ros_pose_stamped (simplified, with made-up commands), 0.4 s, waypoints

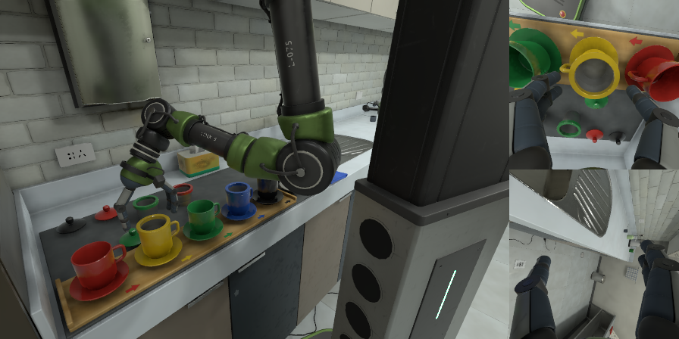R 425 -456 253, 70 -48 -52, 43 -30 85, 126, tips 0 -75 146, 12 74 147, -12 74 147. L 243 455 140, 0 0 -100, -38 93 0, 95, tips 0 57 145, 12 -55 147, -12 -55 147. Base. Camera -343 418 482, 85 -35 -39, -39 -92 -1
right_pose: {position: {x: 0.4249, y: -0.4563, z: 0.2529}, orientation: {x: 0.772, y: 0.406, z: 0.228, w: 0.432}}
right_gripper: {position: 0.1261}
right_thumb: {thumb_x: 0.0000, thumb_y: -0.0749, thumb_z: 0.1456}
right_index: {index_x: 0.0115, index_y: 0.0737, index_z: 0.1467}
right_middle: {middle_x: -0.0115, middle_y: 0.0737, middle_z: 0.1467}
left_pose: {position: {x: 0.2433, y: 0.4549, z: 0.1398}, orientation: {x: -0.191, y: 0.982, z: 0.001, w: 0.001}}
left_gripper: {position: 0.0950}
left_thumb: {thumb_x: 0.0000, thumb_y: 0.0569, thumb_z: 0.1453}
left_index: {index_x: 0.0115, index_y: -0.0554, index_z: 0.1468}
left_middle: {middle_x: -0.0115, middle_y: -0.0550, middle_z: 0.1469}
base: {forward: 0.0000, left: 0.0000, turn_left: 0.000}

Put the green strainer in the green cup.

right_pose: {position: {x: 0.4253, y: -0.4558, z: 0.2529}, orientation: {x: 0.772, y: 0.406, z: 0.228, w: 0.432}}
right_index: {index_x: 0.0115, index_y: 0.0736, index_z: 0.1468}
right_middle: {middle_x: -0.0115, middle_y: 0.0736, middle_z: 0.1468}
left_pose: {position: {x: 0.3908, y: 0.4687, z: 0.1416}, orientation: {x: -0.191, y: 0.982, z: 0.001, w: 0.000}}
left_gripper: {position: 0.0963}
left_thumb: {thumb_x: 0.0000, thumb_y: 0.0574, thumb_z: 0.1453}
left_index: {index_x: 0.0115, index_y: -0.0567, index_z: 0.1467}
left_middle: {middle_x: -0.0115, middle_y: -0.0563, middle_z: 0.1468}
base: {forward: 0.0001, left: 0.0000, turn_left: 0.000}
